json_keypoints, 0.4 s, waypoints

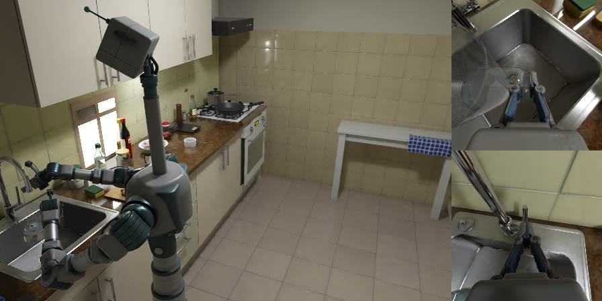R 793 -282 1025, 84 -5 -54, -7 -100 -1, 0. L 565 -150 965, 41 -63 -67, -86 -50 -6, 8. Base. Camera -389 1122 1892, 12 -91 -40, -99 -12 0
{"right": {"points": [691.7, -275.6, 1089.4, 793.4, -272.1, 1025.0, 792.1, -292.0, 1024.8]}, "left": {"points": [515.8, -75.0, 1045.1, 552.4, -157.2, 964.5, 576.8, -143.0, 966.1]}, "base": [0.0, 0.0, 0.000]}

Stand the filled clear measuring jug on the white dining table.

{"right": {"points": [616.1, -285.3, 1127.6, 717.2, -277.6, 1062.6, 716.5, -297.9, 1062.4]}, "left": {"points": [499.0, -37.2, 1084.1, 539.8, -116.9, 1003.7, 557.1, -106.9, 1005.0]}, "base": [0.0, 0.1, 0.000]}
